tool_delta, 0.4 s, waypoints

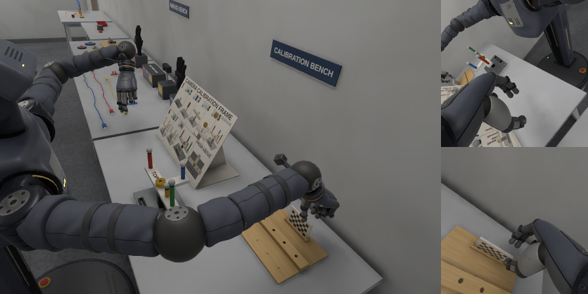R 306 582 547, 0 100 0, 87 0 49, 28, tips 15 25 124, 24 69 125, 6 69 125, -10 40 66, -21 39 59. L -353 512 1024, 0 100 0, -15 0 99, 46, tips 15 -16 125, 24 -77 125, 6 -77 125, -10 -41 66, -21 -39 60. Base. Camera 683, 4 55 83, 100 -8 0

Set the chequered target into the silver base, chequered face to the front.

R499500526500500500489t499506500i500492500m500492500l500500500 L500500500500500500501i500500500m500500500r500500500l500500499 B500500500
